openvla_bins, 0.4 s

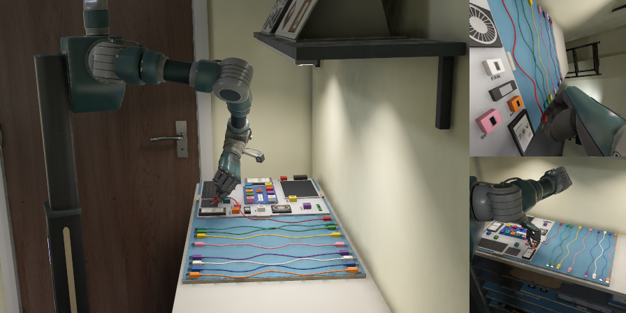R -48 124 1741, -52 86 2, 30 20 -93, 4, tips 15 34 124, 16 60 125, 6 45 63, -10 43 56, -22 42 51. Camera 593, -3 -97 -23

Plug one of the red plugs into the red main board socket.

147 109 149 140 91 86 0 128 128 128 128 128 128 128 128 128 128 128 128 128 128 128
